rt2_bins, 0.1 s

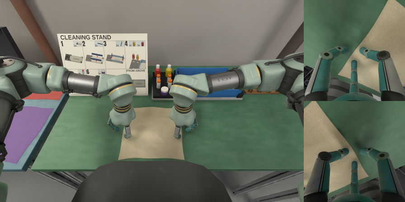R 405 -126 18, 0 -12 -99, -87 -49 6, 36, tips 0 -24 146, 21 12 147, -25 15 147. L 407 119 18, 0 12 -99, 86 -50 -6, 36, tips 0 23 147, 21 -12 147, -25 -16 148. Base. Head 0 48. Camera 102 0 537, 67 0 -74, 0 -100 0

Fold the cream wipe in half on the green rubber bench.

0 128 128 128 128 128 128 212 128 131 128 125 126 128 128 128 128 128 127 127 128 128 128 211 128 125 128 125 130 128 128 128 128 128 128 128 128 128
